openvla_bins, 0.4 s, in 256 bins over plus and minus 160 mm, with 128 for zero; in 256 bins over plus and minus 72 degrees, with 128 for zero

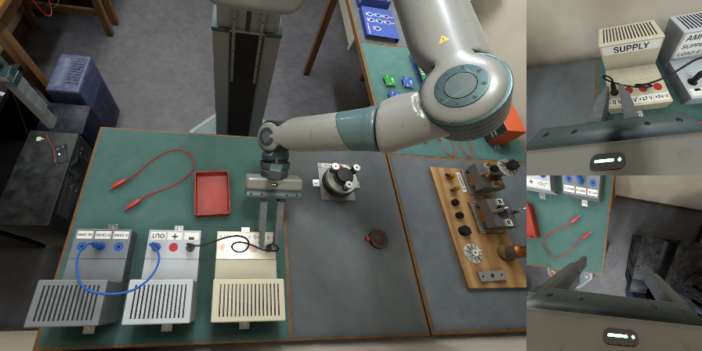R -499 -115 524, -14 43 89, -99 -5 -13, 128. L 14 163 655, -7 98 21, -99 -4 -13, 23. Base. Camera 722, 14 -43 -89

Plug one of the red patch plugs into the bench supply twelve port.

128 128 128 128 128 128 255 123 100 124 129 123 128 47 128 128 128
